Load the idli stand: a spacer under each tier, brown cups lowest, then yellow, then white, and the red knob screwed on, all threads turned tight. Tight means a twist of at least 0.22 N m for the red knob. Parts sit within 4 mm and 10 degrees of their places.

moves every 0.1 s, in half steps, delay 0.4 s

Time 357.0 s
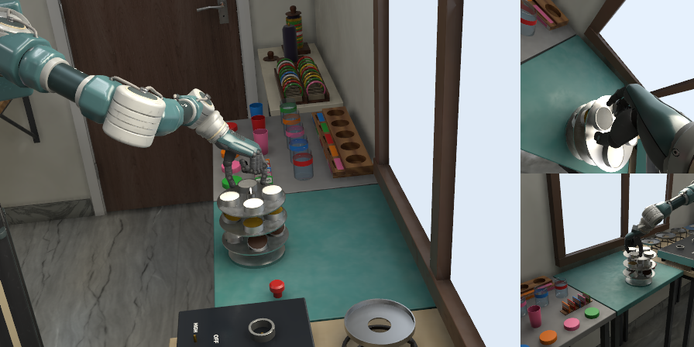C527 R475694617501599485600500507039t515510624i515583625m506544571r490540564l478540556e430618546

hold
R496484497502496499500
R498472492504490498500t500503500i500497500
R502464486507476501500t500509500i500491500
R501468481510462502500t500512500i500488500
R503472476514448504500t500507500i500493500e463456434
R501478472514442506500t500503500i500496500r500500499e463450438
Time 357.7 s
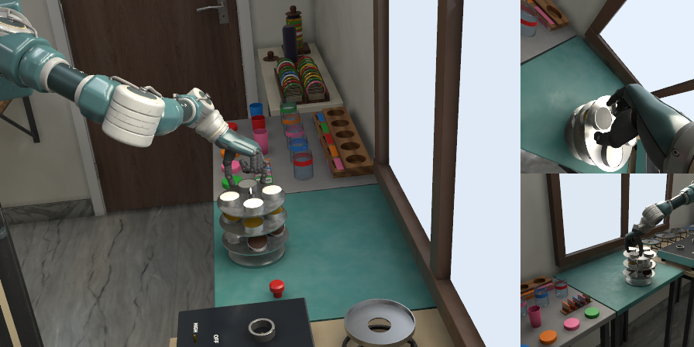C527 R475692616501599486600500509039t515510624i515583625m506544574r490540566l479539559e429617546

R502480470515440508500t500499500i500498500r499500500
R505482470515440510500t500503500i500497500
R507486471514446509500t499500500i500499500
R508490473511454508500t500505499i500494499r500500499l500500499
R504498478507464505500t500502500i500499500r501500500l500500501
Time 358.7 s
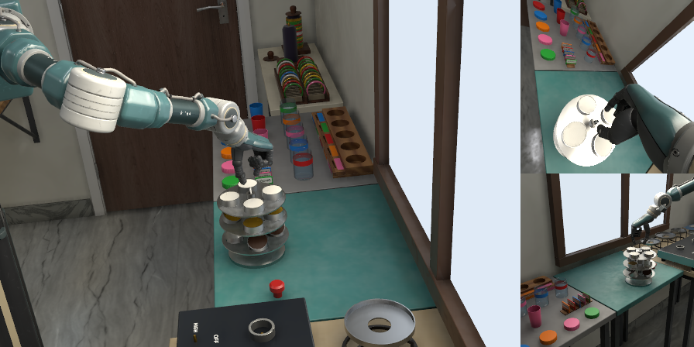C527 R477684604495600505564500577018t515523624i515569625m506544574r490540566l479539559e418601526

R495500503
hold
hold
hold
hold
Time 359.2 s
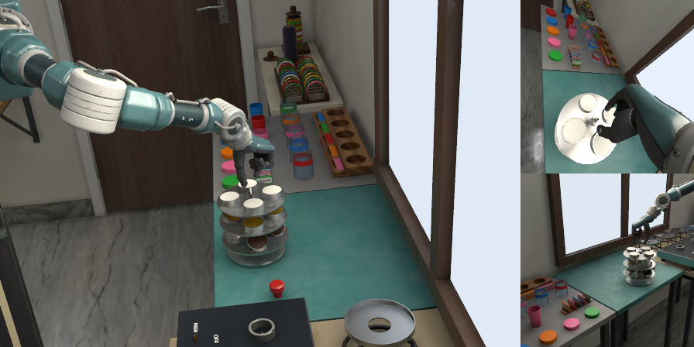C527 R477684604493600506560500580019t515523625i515570625m506544574r491540566l478539560e418601526

R496504502
R496508502497500499500
R495510503
R496510505499498498500
R496510505
R497510504
R496510502
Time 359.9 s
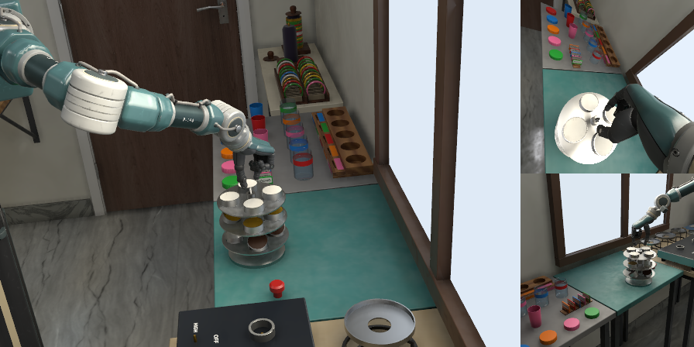C527 R477686604493600505560500580019t515523625i515570625m506544574r491540566l478539560e418601527

R495512503
R495512503
R495510503
R496510502
R496510502
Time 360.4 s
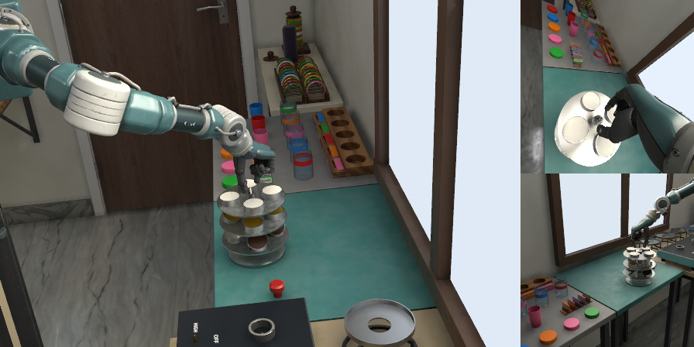C527 R477689604493600505559500581019t515523625i515570625m506544574r491540566l478539560e419603527

R496510502
R496510502
R495510503
R495510503
R495510503
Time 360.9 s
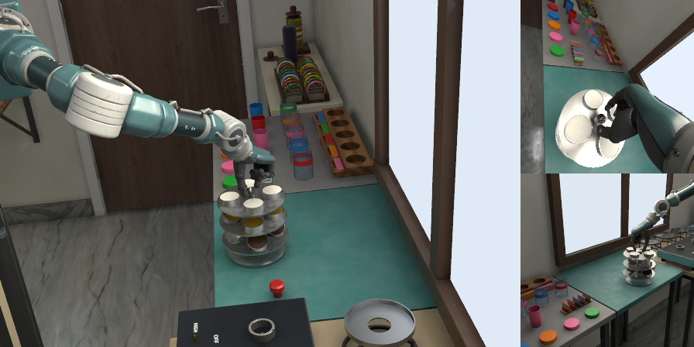C527 R477692604493600505559500581019t515523625i515570625m506544574r491540566l478539560e420604528

R496510502
hold
hold
Rt500503500
Rt500506500i500496500
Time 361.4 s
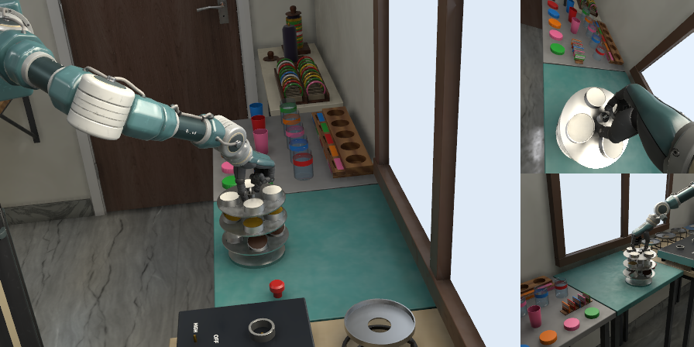C527 R477695604493600505559500581019t515523625i515570625m506544574r491540566l478539560e420605529

Rt500506500
Rt500506500i500496500
Rt500500499i500496500
Ri500496500
Rt500504499i500499499
Rt501513498i501493498m500499499r499500499l501500498
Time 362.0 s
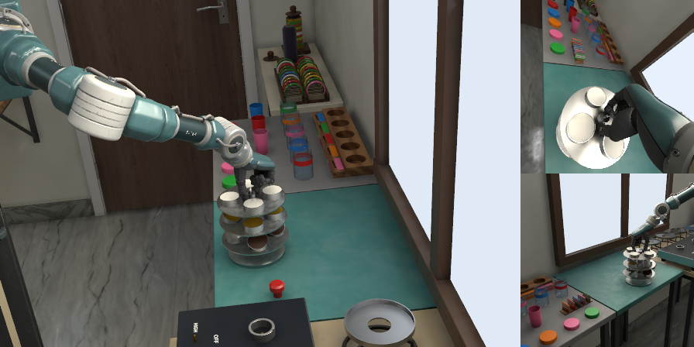C527 R477695604493600505559500581013t515527625i516567625m506544574r491540566l478539560e420605529

Rt501517496i501489496m500500497r500500497
Rt501513497i501490498l501500497
Ri501489497m500500497r500500497
Rt502511497i502490497m500500497r500500497l501500497
Rt501509498i501492498m500500497
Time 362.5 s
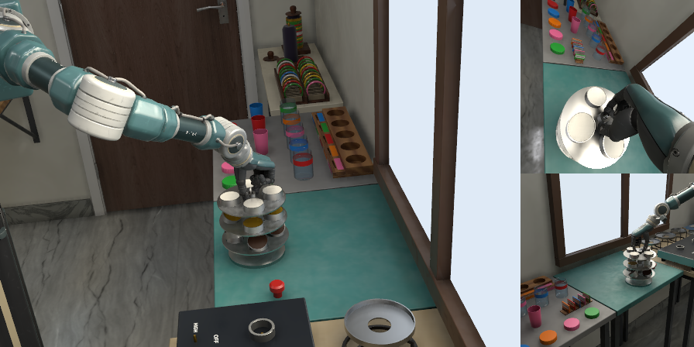C527 R477695604493600505559500581010t515529624i516565625m506544574r490540566l479539560e420605529

Rm500500497r500500497l500500498
Rm500500497r500500497l500500498
Rt502510497m500500497l500500498
hold
Rm500500497r499501498l500501498
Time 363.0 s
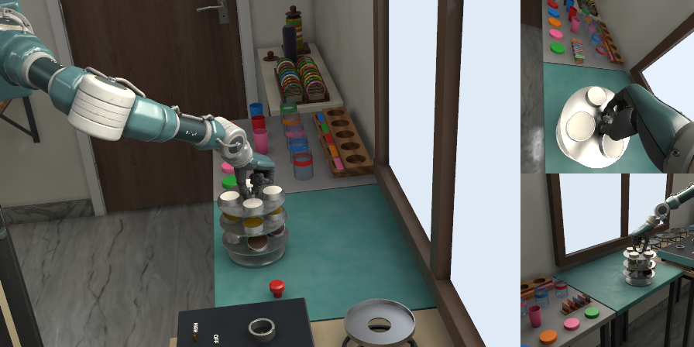C527 R477695604493600505559500581009t515530624i515564625m507544569r491540561l480539555e420605529

hold
hold
R496496502m500501499r500502499l500501499
R496492502
R496488502
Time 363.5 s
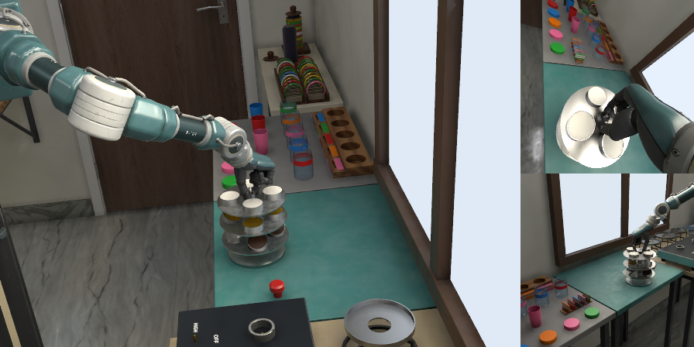C527 R477695604493600505559500581009t515530624i515564625m507544564r490540558l479539553e420605529

R496486502r500502499l500501500
R495484503t502511497i502490497
R495484503t502513497i502488496
R495484503t502514496i502486495
R496488502t501508498i501493498m500500501r500500501
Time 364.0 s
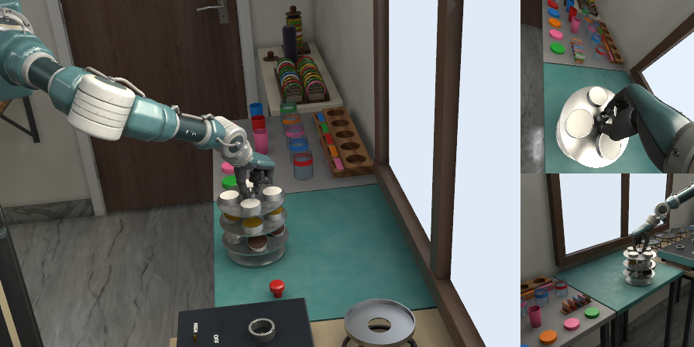C527 R477695604493600505559500581009t515531624i515564625m507545562r490542556l478541551e420605529

R499486503t501507498i501494499e503492501
R498484501t500508497i501493498
R496484502t500511496i501491497
R495486503t501512496
R495488503t501505499i501496499r500499500
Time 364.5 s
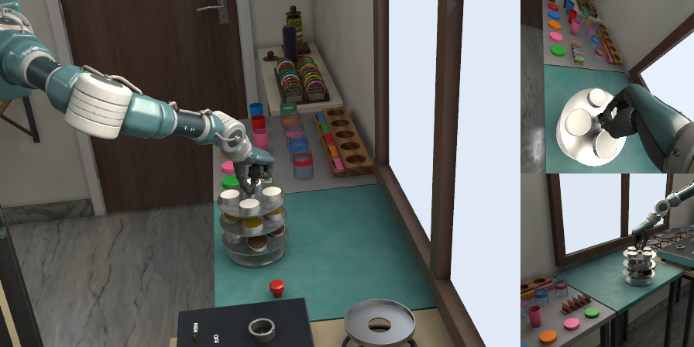C527 R476692604493600505559500581000t516539622i516556623m507545562r490543556l478542551e419604528

R496486502t501506498i501494498
R496488502t500495503i499506503m499499511r500497510l501497509
R496492502t500497503i499503503
Rt500499502i499501502
Rt500503500i500496500m500500503l500500502
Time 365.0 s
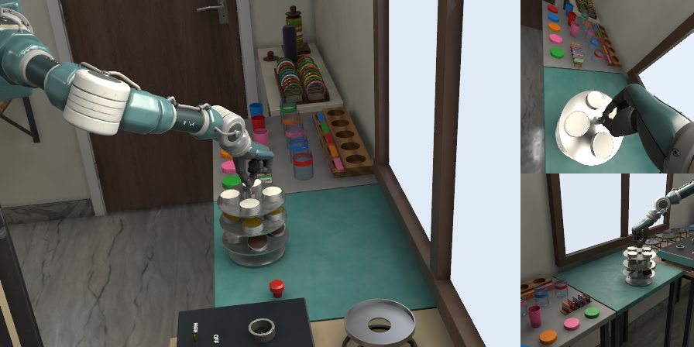C527 R477688604493600505559500581000t515543621i517553623m507545563r490543557l478542551e419602527

R496498502500504500500t500492500i499504500
R498498501500514500500t500486500i499511500
R498500501500522500500t500483500i499515500
R496500502500526500500
R496500502500520500500
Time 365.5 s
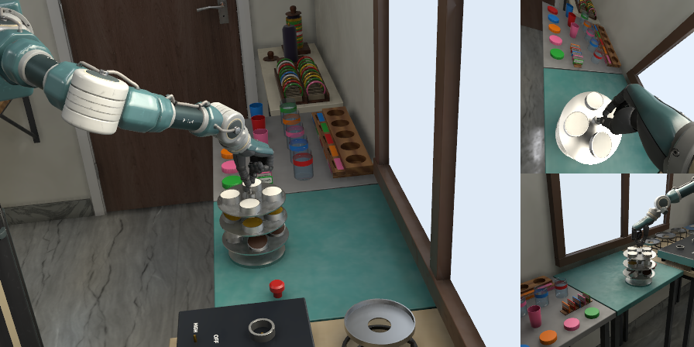C527 R477687604493600505559500581000t515541624i516555626m506544574r490540566l479539560e419602527

R496500502500512500500
R498500501500506500500
hold
hold
hold
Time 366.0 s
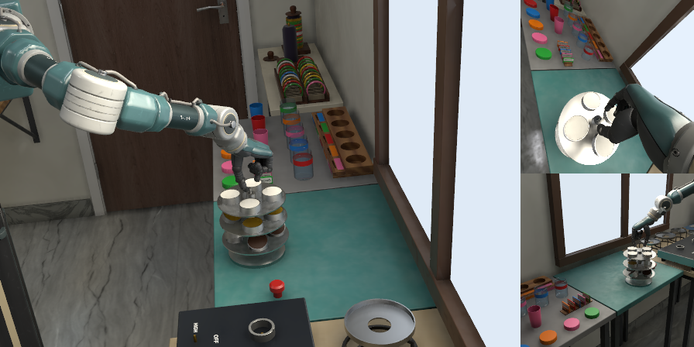C527 R477687604494600506571500571018t515524624i515570626m506544575r490540566l479539560e418601526

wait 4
R496508502
R495518503500502500500
R495526503
R495524503
R495522503
R495518503
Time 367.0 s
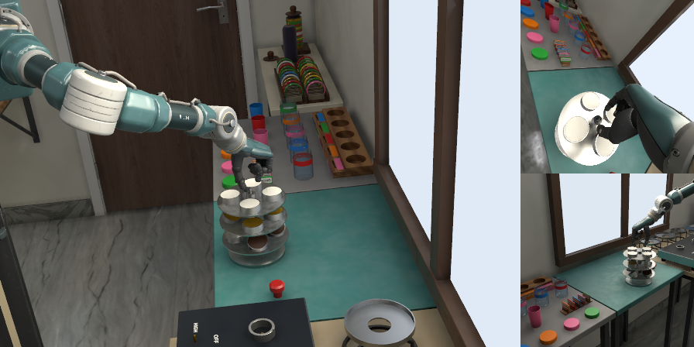C527 R477687604494600506573500569019t515523624i515570626m506544575r490540566l479539560e418602526

R496516502
R497512504
hold
hold
hold
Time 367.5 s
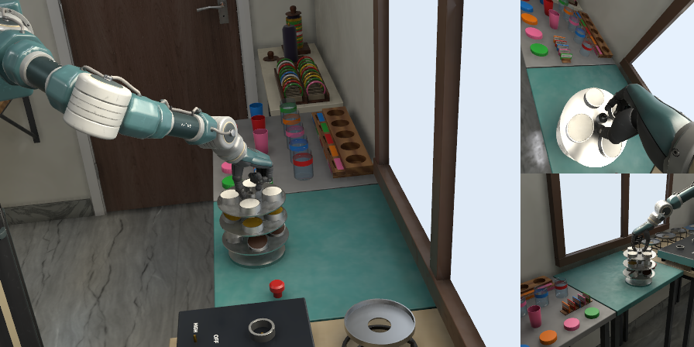C527 R477694604494600506573500568019t515523624i515570626m506544575r490540566l479539560e419604528

Rt500503500i500496500
Rt500505500i500494500
Ri500494500
Rt500504500i500494500
Rt500499500i500494500
Rt500503500i500495499
